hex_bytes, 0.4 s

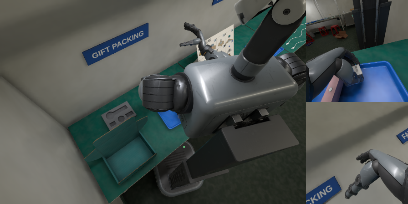R 189 596 781, -96 7 28, 22 -42 88, 96, tips 17 -13 122, 29 106 123, 6 107 125, -18 107 121. L 221 1017 478, -29 91 -30, -73 -1 68, 32, tips 17 -22 124, 26 -71 125, 6 -71 124, -13 -40 60. Base. Camera 1838, 2 87 50, 100 -2 0

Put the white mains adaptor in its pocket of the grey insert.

8008008008008008000008008008008008008008008008008008008009CE87858B7FF7DE767D0F8008008008008008008008008007FF7F37FB800800800
